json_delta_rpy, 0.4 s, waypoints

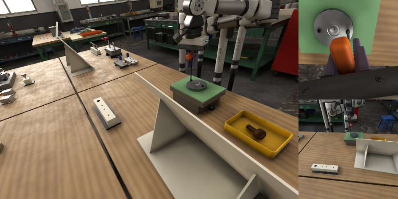R 524 218 174, 0 1 -100, 13 -99 -1, 17. Base. Camera 1045 574 429, -49 -66 -56, -75 65 -11

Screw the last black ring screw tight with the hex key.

{"arm": {"position": {"x": -0.8, "y": 0.7, "z": 1.8}, "rotation": {"roll": -0.2, "pitch": -0.2, "yaw": 53.1}, "grip": 0.00}, "base": {"forward": -0.1, "left": 0.1, "turn_left": 0.0}}
